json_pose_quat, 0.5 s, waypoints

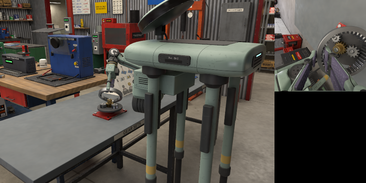R 544 -72 1001, -37 62 -70, 35 -60 -72, 20. Base. Camera -379 882 1379, 57 -77 -29, -80 -60 0
{"arm": {"position": [0.544, -0.072, 1.001], "rotation": [0.376, -0.888, -0.242, 0.105], "gripper": 0.020}, "base": [0.000, 0.000, 0.000]}

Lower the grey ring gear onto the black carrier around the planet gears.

{"arm": {"position": [0.522, -0.036, 0.953], "rotation": [0.158, -0.952, -0.259, 0.047], "gripper": 0.000}}
